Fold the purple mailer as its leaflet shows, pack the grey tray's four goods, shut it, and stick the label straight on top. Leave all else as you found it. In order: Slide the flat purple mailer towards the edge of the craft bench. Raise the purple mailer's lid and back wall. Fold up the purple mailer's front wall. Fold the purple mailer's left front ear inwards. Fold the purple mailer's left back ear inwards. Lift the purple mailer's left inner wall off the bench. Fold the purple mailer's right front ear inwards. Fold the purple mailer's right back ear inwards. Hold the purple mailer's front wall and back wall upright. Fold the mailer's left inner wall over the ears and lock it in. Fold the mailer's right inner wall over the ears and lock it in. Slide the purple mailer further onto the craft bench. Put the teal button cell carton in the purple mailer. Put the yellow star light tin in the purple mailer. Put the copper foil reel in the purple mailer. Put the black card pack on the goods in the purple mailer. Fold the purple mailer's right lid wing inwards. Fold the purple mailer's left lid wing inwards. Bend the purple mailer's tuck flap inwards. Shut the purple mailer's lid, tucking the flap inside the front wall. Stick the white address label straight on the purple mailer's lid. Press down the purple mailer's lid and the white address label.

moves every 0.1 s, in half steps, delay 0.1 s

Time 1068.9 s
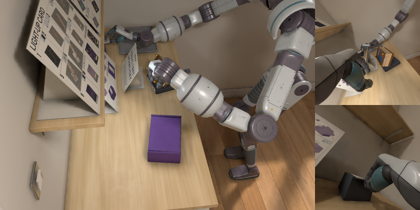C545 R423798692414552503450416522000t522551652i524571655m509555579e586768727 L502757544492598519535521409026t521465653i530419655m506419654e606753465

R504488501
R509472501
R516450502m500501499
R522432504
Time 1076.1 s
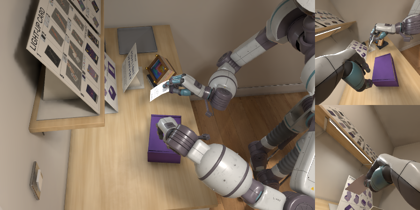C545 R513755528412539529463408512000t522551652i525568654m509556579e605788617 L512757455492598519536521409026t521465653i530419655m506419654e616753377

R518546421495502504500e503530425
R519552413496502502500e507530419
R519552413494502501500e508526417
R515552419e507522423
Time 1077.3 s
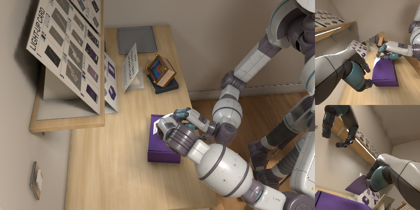C545 R517776498412538529466408519000t522551652i525568654m509556579e607798587 L512757455492598519536521409026t521465653i530419655m506419654e616753377

R494512501
R489524502
R493532500
R503530500
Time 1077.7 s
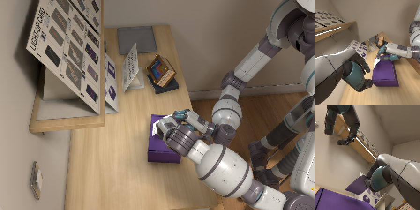C545 R516779498412538529466408518000t522551652i525568654m509556579e607798587 L512757454492598519536521409026t521465653i530419655m506419654e616753377

R511530498
R516530499
R518530499e510504503
R518530499e509502504
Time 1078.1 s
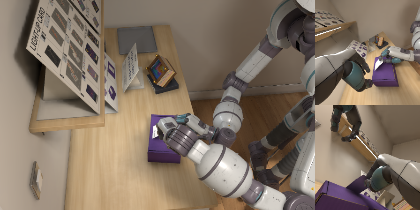C545 R518785498412538528466408518000t522551652i525568654m509556579e610799587 L512757454492598519536521409026t521465653i530419655m506419654e616753377

R516528499
R513526499
R510516500
hold
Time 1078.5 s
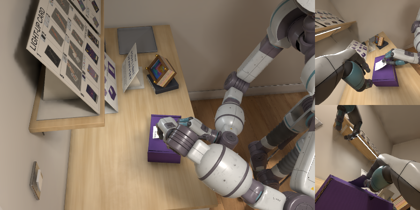C545 R521791498412538528466408518000t522551652i525568654m509556579e612800588 L512757455492598519536521409026t521465653i530419655m506419654e616753377

R500502500
hold
hold
hold
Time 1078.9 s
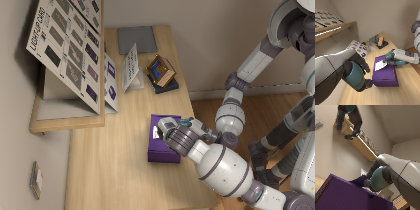C545 R522791498412538528466408518000t522551652i525568654m509556579e613800588 L512757455492598519536521409026t521465653i530419655m506419654e616753377

L495512521497504500500
L490526545494508498500
L485542571490512497500
L480550585488516496500
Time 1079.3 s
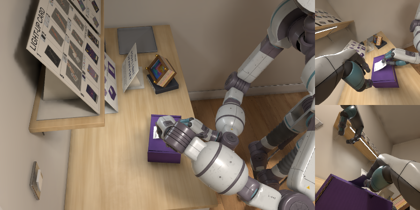C545 R522791497412538529466408518000t522551652i525568654m509556579e613800588 L511761460494598517533518407026t521465653i530419655m506419654e613754379

L480554592487518498500
L480554592487518498500
L481554590487516498500
L480554592487516498500
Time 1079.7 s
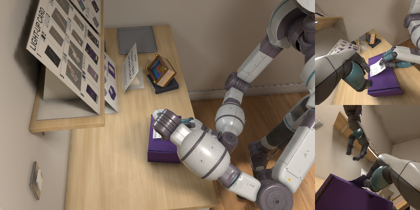C545 R522791498412538529466408518000t522551652i525568654m509556579e613800588 L507772478498600508521509403026t521465653i530419655m506419654e601758391

L480554592487516498500
L482554586488516499500
L490556562491512499500
L495554534
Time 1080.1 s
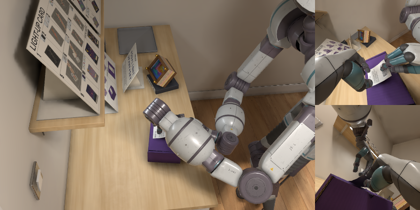C545 R522791498412538529466408518000t522551652i525568654m509556579e613800588 L503784496500600500510500400026t521465653i530419655m506419654e589760405

L499546512499502502500
L499538502
L498520499
hold
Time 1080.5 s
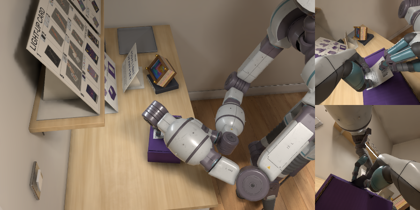C545 R522791497412538528466408518000t522551652i525568654m509556579e613800588 L503793498500600498508498400026t521465653i530419655m506419654e589763409

hold
hold
hold
L500502500
L500508500
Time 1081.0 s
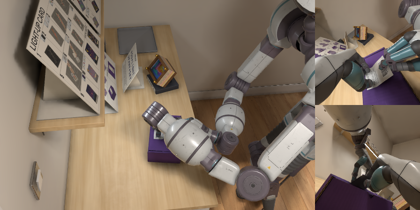C545 R522791498412538528466408518000t522551652i525568654m509556579e613800588 L503793499500600498508499400026t521465653i530419655m506419654e589763409

L500512500
L500516500
hold
L500518500498500499500i500498500
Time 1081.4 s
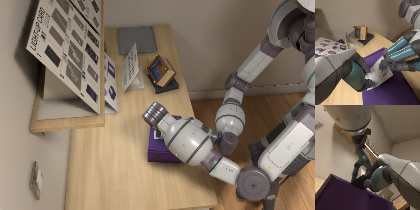C545 R522791498412538528466408518000t522551652i525568654m509556579e613800588 L503793499500600499508499400025t521466653i530420654m506420654e589763409

Lm500499501
Ri500496499 Li501498501m500498501
L501518498
hold
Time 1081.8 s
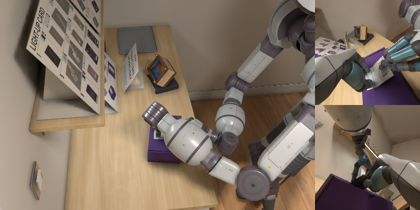C545 R522791498412538528466408518000t522551652i525568654m509556579e613800588 L503793499500600498508499400026t521466653i530420654m506420654e589763410

Lt500499500i500497501
Rt501505499i500497499
Rt500502500i500499500 L501520498m500497501
Rt500499500i500501500
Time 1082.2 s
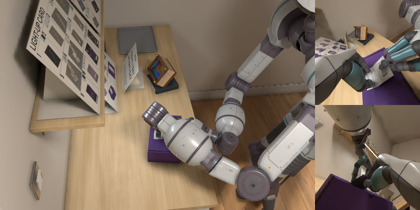C545 R522791498412538528466408518000t522551652i525568654m509556579e613800588 L503793499500600499508499400026t521466653i530420654m506420654e589763410

Li500497501
Rt500499500i500501500
Rt500499500i500501500 Lm500497502
Rt500496500i500503500 Li500496501
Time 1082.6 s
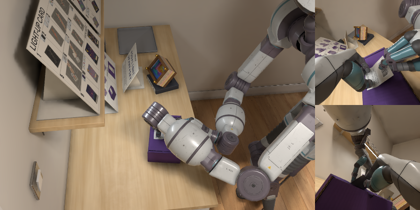C545 R522791498412538528466408518000t523550652i525569654m509556579e613800588 L503793499500600499508499400026t521465653i530420654m506419654e589763410

Rt499492500i499506500m500499503 Lt500499501
Rt499489501m500497505 L500520500
Rt499489501i499505501m500499509
Rt499491501m500501506
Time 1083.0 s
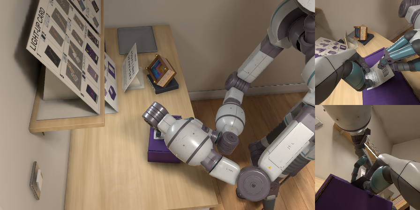C545 R522791498412538528466408518000t522543652i524574654m509554582e613800588 L503793499499600499508499400025t521465654i530419655m506419654e589763409

R497498500m500500504
Rt500495501i500501500m500500503
Rm500500503 Lt500500499
Rt500497501m500500503
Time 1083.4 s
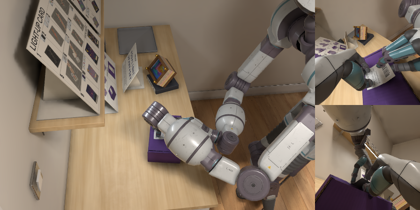C545 R522791498412538528466408519008t521537653i524576655m509554588e613800588 L503793499500600498508498400025t521465654i530419655m506419654e589763410

Rt500498501m500500503
hold
Rt500499501
Lm500496502
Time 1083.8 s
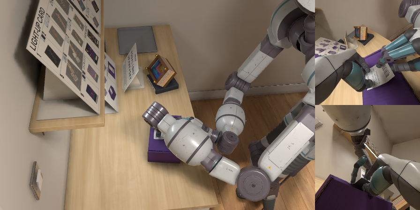C545 R522791498412538528466408518008t521537654i524577655m509554592e613800588 L503793499499600499508499400026t521465653i530419654m506419654e589764409

Li501496502
Rt500500499
R498500499t500501499
R503500500 Li500495501
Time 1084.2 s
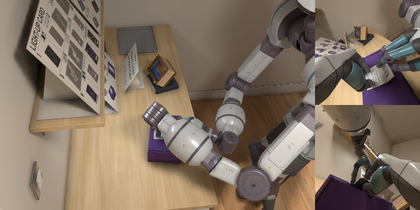C545 R522791498412538528466408518008t521537654i524577655m509554592e613800588 L503793499499600499508499400025t521465653i530420655m506419655e589764409

R506502499t500501500
R508502499
R511500498
R511500498t499501500 Lt500500501i500494501
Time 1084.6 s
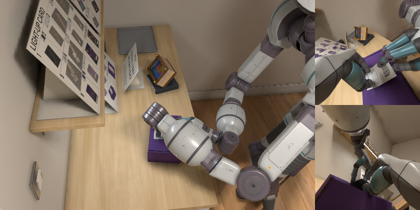C545 R523791498412538529466408518007t522538654i524577655m509554592e614800588 L503793499500600500508500400025t521465653i530420655m506419654e589764409

R514500498t499502499
R517500497t498502499
R522498497 Lm499496502
R528498496t497502499 Lt499501500
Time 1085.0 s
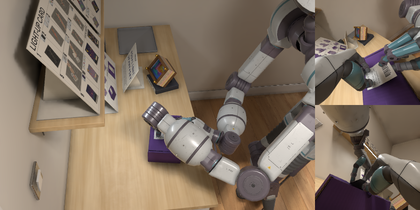C545 R524791498412538529466408518007t523538654i524577655m509554592e614801588 L503793499500600499508499400026t522465654i530418655m506419655e589763409

R537490500t497503499e512504507 L498520499
R548480505e515504513 L498518499t497501499i499496500
R550462524t498504498e518502530
R541448549t500500499e516496549
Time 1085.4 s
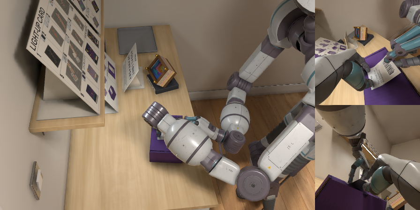C545 R531789498412538528466408518005t520540653i524577655m509554592e617801589 L503793499500600499508499400027t522465654i530418655m505418655e589764409

R525442570t501499500e510488567 L498518499i499498501
R510448584t501498501e505482578 L498520499t500499500m500499501
R498460578e501482573 Lt501495499i500502499m500502499
R494472560e500486554 Lt501500500i500501500m501500500
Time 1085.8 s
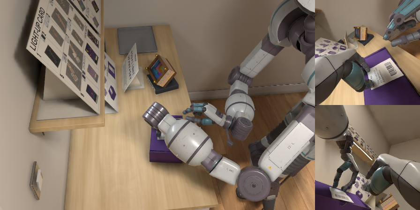C545 R538777511412538528466408518005t521540653i524577655m509554592e619799602 L503793499499600500508500400027t521466653i530417655m505418655e590764409

R494482535 L498522496i500501500
hold
Lt500501501i500501501
hold
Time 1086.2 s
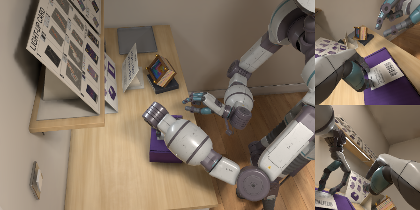C545 R537773520412538528466408518006t521539653i524577655m509554592e619797610 L503793499500600499508499400026t521465653i530418654m506419654e589764410

hold
Li500501500
hold
R494504498 Lm499499500
hold
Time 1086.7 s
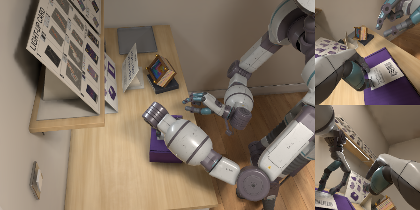C545 R537773519412538528466408518006t521539653i524577655m509554592e619797610 L503793499500600500508500400025t521465653i530418655m506419654e589764410

Lt500502500i500502500
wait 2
L498522496
L495522496497502500500
L495522496497504500500
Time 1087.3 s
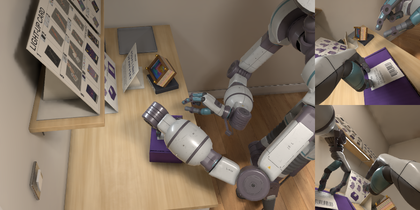C545 R537773519412538528466408518006t521539653i524577655m509554592e619797610 L503793499500600500508500400026t521465653i530419655m505419654e589764410

L492520497m501499501
L492522497497504500500
L492522497
L492520497497502500500
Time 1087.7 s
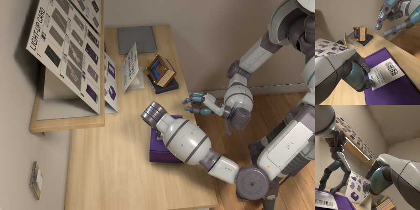C545 R537773519412538528466408518006t521539653i524577655m509554592e619797610 L503793500500600500505500400026t524466653i530420654m506419654e588763411

Lt497500501i499500501
Lt496500500
Li499499501
Lt496500500i499498500m499498501
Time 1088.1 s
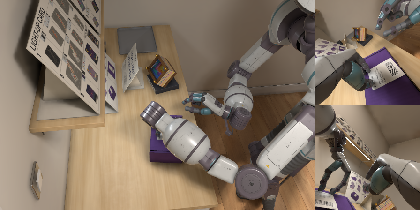C545 R537773519412538528466408518006t521539653i524577655m509554592e619797610 L502793500500600499505499400025t523466654i530421655m506419655e588763411

L492522497t497500500
L491522496i499497500
L490520497497502500500t497500500
L487520498i500497501
Lt496500500i500497501
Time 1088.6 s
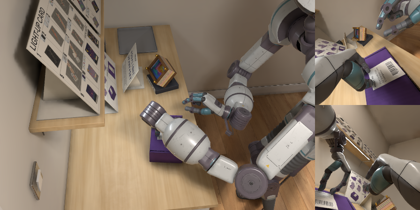C545 R537773519412538528466408518006t521539653i524577655m509554592e619797610 L502793500500600499504499400025t522465654i529420654m506419654e587763411

L488522499500502500500i500496501m500497501
hold
Lt499500500
Li500496501
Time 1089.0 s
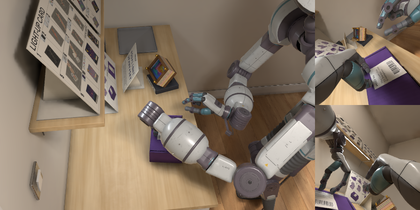C545 R537773519412538528466408518006t521539653i524577655m509554592e619797610 L501793500500600499503499400025t521465654i530420654m506419654e586763412

Lt499501499i500496501
hold
Li500495501m499497501
R495504496501498496500 L494518498i499495501
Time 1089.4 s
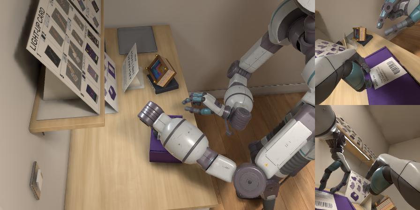C545 R537773519412538528466408518006t521539653i524577655m509554592e619797610 L500793500500600500503500400025t520465653i530420654m506419654e586763412

R496508492500496490500 L494514498t501500500i499494501
R496512482499490482500 L493508500i499496501m500498501
R496518472497486473500 L493502500t502496500i500501500m500501500
R498520466496482468500 L493498500497496500500t501492498i500505499m500503499
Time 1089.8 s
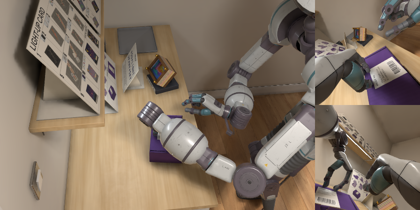C545 R537775517414544526460410517006t521539653i524577655m509554592e620798609 L500793500500600500502500400027t521466653i530419654m505418654e586763412

R500522463498480466500e496498492 L493498500497494500500t501489498i500508498m500504499
R502520464498480466500e490496493 L493496500499492502500t500503501i500499500m500499500
R502520464496480465500e488498489 L493498500500492500500i500496501
R498526462497480463500e489502485 L494502498500492500500m500498501
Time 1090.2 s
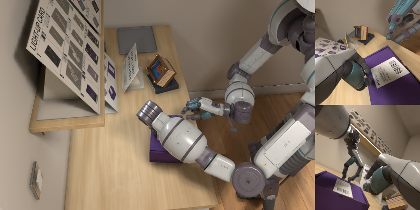C545 R536780510424563514438422513006t521539653i524577655m509554592e619798607 L498792499500600498506498400015t522458651i530424653m505421654e585762412

R495530459497480463500e486500482 L493502500500492500500
R491534461497484470500e489500482 L493502500500492500500
R488544466497490483500e495502484 L493506500500494500500
R482542474499496492500e497502488 L496508499500496500500
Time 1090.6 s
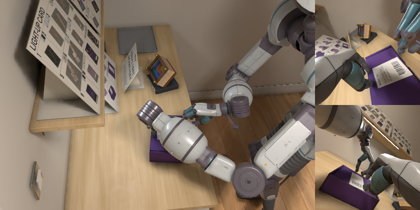C545 R536786501440580504420440505006t521539653i524577655m509554592e616798603 L497792499500600498512498401026t521465653i530419654m505419655e586762412

R477532483500498497500e493500492 L498508499
R479516492 L498506499
hold
R497502500
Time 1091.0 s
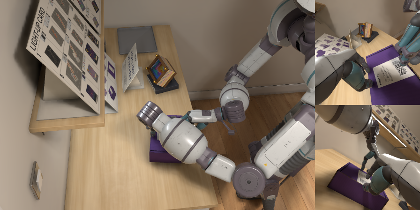C545 R532793497443582503418443504006t521539653i524577655m509554592e615798601 L496793499500600499514499401025t521465653i530420654m505419655e586762413

hold
Li500499501
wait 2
R502500501 Li500498500
hold
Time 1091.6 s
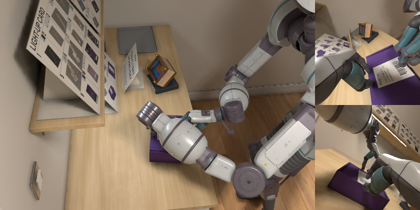C545 R532793497443582503418443504006t521539653i524577655m509554592e615798601 L496793499500600499514499401025t521465653i530420655m505419655e586762413

hold
Li500498501
hold
Li500497501
L500514500
L500518500
hold
L501518498
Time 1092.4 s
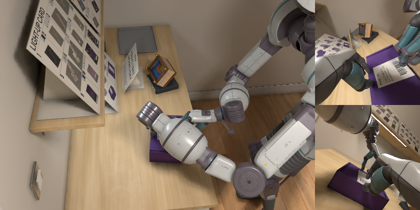C545 R532793497443582503418443504006t521539653i524577655m509554592e615798602 L496793499500600499514499401025t521465653i530420654m505419655e586762413

hold
Li501496501
Li501495501
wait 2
R491500499
R486500499 L500516500
R484502498 Li500495502
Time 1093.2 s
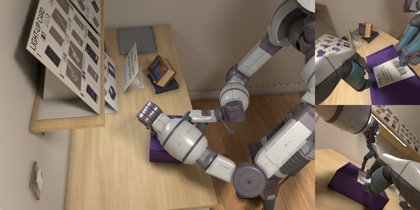C545 R532793497443582503418443504006t521539653i524577655m509554592e615798601 L496793499500600499514499401025t522465653i530420654m505419655e586763413

R487502501
R490500500
R489500502 L501516498
R490500500 Li500493501
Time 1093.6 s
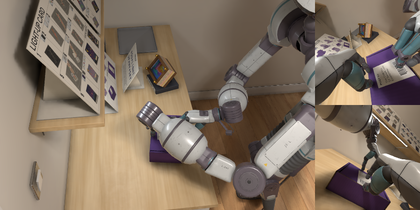C545 R530793497443582503418443504006t521539653i524577655m509554592e614798601 L496793499500600499514499401025t522465653i530420655m505419655e586763413

R490502500
R487502501
R487502501t501502500
R487504501 Lt500501500
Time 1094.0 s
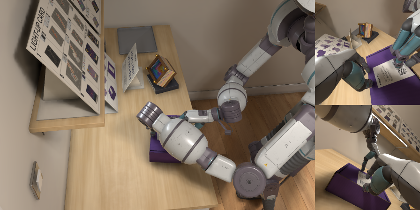C545 R529793497443582503418443504008t520537654i524577655m509554592e614798601 L496793499500600499514499401025t521465653i530419654m505419655e586763413

Li500494502
Rt502506499 L500518500
hold
Rt503507498
R494506501t503508498
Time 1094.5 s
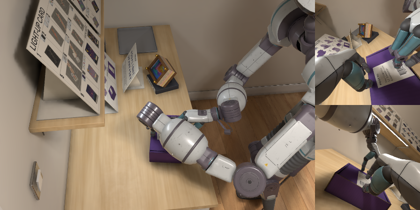C545 R528793497444582502418443504009t520536654i524577655m509554592e613798601 L496793499500600500514500401026t521465653i529419655m505419655e586763413

R499504502t503508498
R500502503t503508498e498498506
R502500501t503508499e496496505
R500498500t501503500
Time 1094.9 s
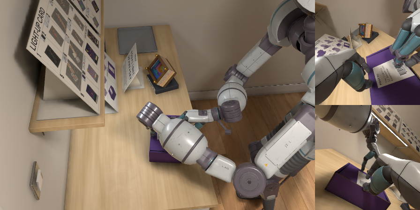C545 R529793497443582503418443504003t523542652i524577655m509554592e614798601 L496793499500600500514500401026t521466653i530420655m505419655e586763413

R500496500t499497501 Li501493501
R498494499t498495501 L500516500t500499500
R497494500 Li501492501
R497496500 L502516501
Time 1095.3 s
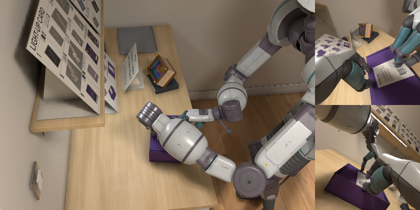C545 R529792497443582503418443504004t522541653i524577655m509554592e613798601 L496793499500600500514499401026t522465653i530419654m505419655e586763413

Li500493502
hold
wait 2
R498506499 Lt499500500
hold
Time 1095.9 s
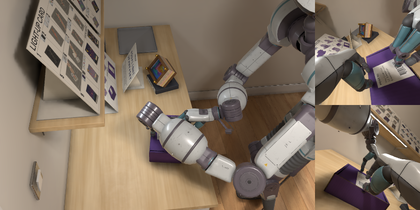C545 R529791497443582503418443504005t522540653i524577655m509554592e613798601 L496793499500600499514499401026t522465653i530419654m505419655e586763413

R497506500
R499504502
R499506502
R497506500
